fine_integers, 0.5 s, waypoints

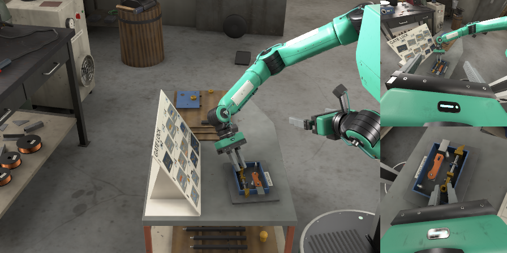R 601 -25 42, -28 60 -75, 90 43 1, 19. L 498 285 449, 25 -89 -37, -97 -26 -4, 110. Base. Camera 996 1310 1152, -13 -82 -56, -99 16 -1
60115,-2485,4168,-13200,-21026,-5103,1881,49762,28480,44888,16967,-13437,11934,11000,0,0,0

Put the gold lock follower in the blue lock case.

59939,-2333,3873,-13218,-21016,-5039,904,49774,28482,44879,16971,-13451,11940,11000,1,0,-3
